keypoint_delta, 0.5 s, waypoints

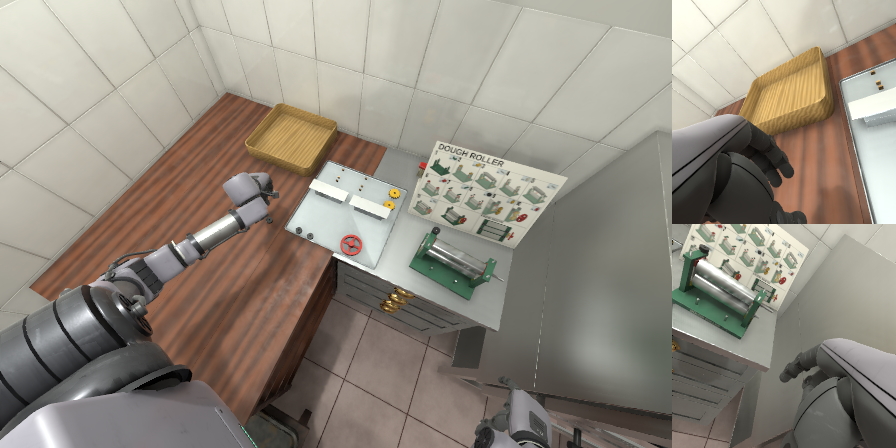R 368 722 -94, 0 100 0, 69 0 73, 62, tips 15 -6 124, 25 99 125, 5 44 74, -11 40 66, -27 37 59. L -238 767 499, 0 100 0, 3 0 -100, 33, tips 15 -23 125, 23 -71 125, 5 -71 125, -11 -40 66, -27 -38 59. Base. Head 43 63. Camera 939, 0 89 45, 100 0 0

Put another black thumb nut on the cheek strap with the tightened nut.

R501499501497501497504501502t500500500i500500500m500500500r500500500l500501500 L503500501499500504499500495t500500500i500500501m500500500r500500500l500500500 B490502522
